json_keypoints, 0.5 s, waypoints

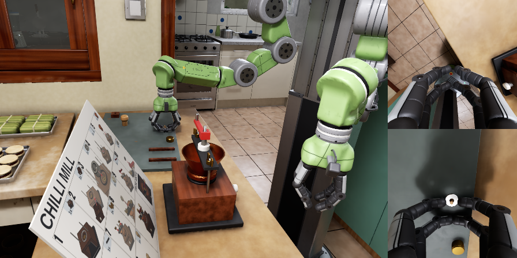R 430 -326 10, 0 0 -100, -91 42 0, 18, tips 18 -17 130, 18 17 130, -18 6 130, -18 -6 130. L 435 328 117, 0 0 -100, 59 -81 0, 4, tips 18 10 147, 18 -10 147, -18 -10 147, -18 10 147. Base. Camera 935 568 490, -53 -74 -42, -82 57 5
{"right": {"points": [430.8, -325.9, 129.8, 447.5, -334.3, 9.7, 413.0, -318.1, 9.8], "thumb": [18.4, -17.4, 130.4], "index": [18.4, 16.7, 129.9], "middle": [-18.4, 5.7, 129.7], "ring": [-18.4, -6.4, 129.6]}, "left": {"points": [435.6, 328.5, 236.6, 442.4, 318.6, 116.6, 428.2, 338.0, 116.6], "thumb": [18.4, 10.3, 146.9], "index": [18.4, -9.8, 146.6], "middle": [-18.4, -9.8, 146.6], "ring": [-18.4, 10.1, 146.8]}, "base": [0.0, 0.0, 0.000]}

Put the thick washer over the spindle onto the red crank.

{"right": {"points": [430.6, -327.1, 139.1, 439.6, -331.7, 19.1, 420.4, -322.7, 19.2], "thumb": [18.4, -13.2, 129.2], "index": [18.4, 10.6, 127.8], "middle": [-18.4, 1.8, 127.5], "ring": [-18.4, -2.5, 127.4]}, "left": {"points": [435.7, 328.4, 236.6, 442.3, 318.6, 116.6, 428.4, 337.7, 116.6], "thumb": [18.4, 10.1, 146.4], "index": [18.4, -9.6, 147.0], "middle": [-18.4, -9.6, 147.0], "ring": [-18.4, 10.4, 147.0]}}
